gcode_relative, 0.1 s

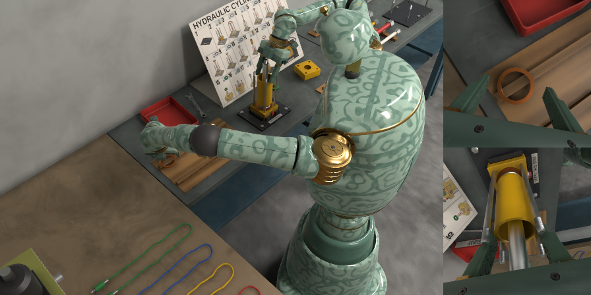R 405 -249 190, 19 40 -90, -91 41 -1, 59. L 640 136 58, 15 -41 -90, -93 -37 1, 80. Base. Camera -11 1058 1271, 29 -62 -73, -92 -39 -4

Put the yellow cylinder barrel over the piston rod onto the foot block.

T1 G91 G1 X-0.3 Y0.1 Z-4.6 A0.0 B0.0 C0.0 S49.3
